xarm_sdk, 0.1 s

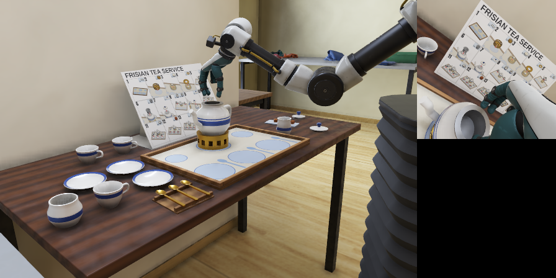R 626 -364 200, 0 0 -100, 83 -55 0, 43, tips 15 17 125, 24 75 126, 6 75 126, -10 40 66, -21 39 59. Base. Camera 383 780 396, 21 -93 -30, -98 -21 -2
arm.set_servo_cartesian([625.5, -364.3, 199.9, -179.8, -0.1, 56.4])
arm.set_gripper_position(380)
arm.move_thumb(14.7, 17.2, 124.9)
arm.move_index(24.0, 75.5, 125.8)
arm.move_middle(5.9, 74.6, 125.6)
arm.move_ring(-9.7, 40.3, 65.6)
arm.move_little(-21.2, 38.9, 59.3)
base.move(0.0, 0.0, 0.0)

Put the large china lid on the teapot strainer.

arm.set_servo_cartesian([626.8, -363.3, 199.4, -179.8, -0.1, 56.4])
arm.set_gripper_position(327)
arm.move_thumb(14.7, 18.2, 124.9)
arm.move_index(24.0, 72.5, 125.8)
arm.move_middle(5.9, 72.6, 125.6)
arm.move_ring(-9.7, 40.4, 65.8)
arm.move_little(-20.9, 39.0, 59.3)
base.move(-3.8, -2.4, -1.2)
